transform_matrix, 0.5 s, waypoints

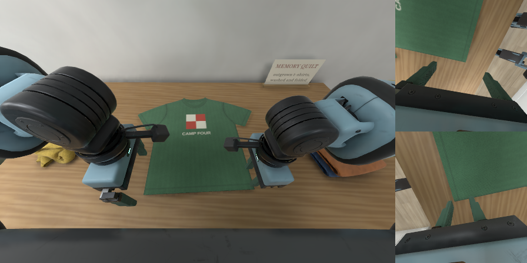R 346 -151 862, 1 0 -100, 100 5 1, 38. L 327 146 913, 0 0 -100, -100 -5 0, 110. Base. Head 0 52. Camera 214 0 1224, 62 0 -79, 0 -100 0
right matrix: -0.046 0.999 0.007 0.346 0.999 0.046 -0.002 -0.151 -0.002 0.007 -1.000 0.862; gripper: 0.038
left matrix: 0.051 -0.999 -0.002 0.327 -0.999 -0.051 0.004 0.146 -0.004 0.002 -1.000 0.913; gripper: 0.110
base: 0.000 0.000 0.000
head: 0.001 0.906

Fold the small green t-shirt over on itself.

right matrix: -0.045 0.999 0.007 0.346 0.999 0.045 -0.001 -0.152 -0.002 0.007 -1.000 0.853
left matrix: 0.043 -0.999 -0.002 0.328 -0.999 -0.043 0.004 0.145 -0.004 0.002 -1.000 0.893; gripper: 0.089
head: 0.004 0.906
